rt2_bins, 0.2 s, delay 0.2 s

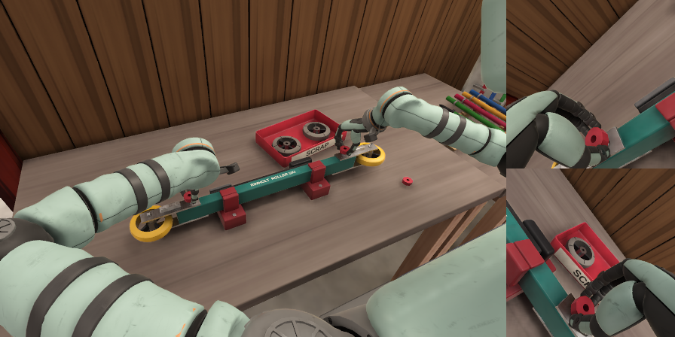R 531 -228 115, 0 0 -100, 98 20 0, 20, tips 14 22 104, 18 55 105, 4 55 105. L 534 219 114, -1 0 -100, -98 -20 1, 19, tips 12 -24 104, 19 -55 105, 4 -56 105. Base. Camera 40 282 636, 67 -31 -67, -41 -91 1

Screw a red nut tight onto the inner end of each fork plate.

0 128 128 125 128 128 128 239 128 128 128 128 128 128 128 128 128 128 128 124 128 128 128 241 128 128 128 128 128 128 128 128 128 128 128 128
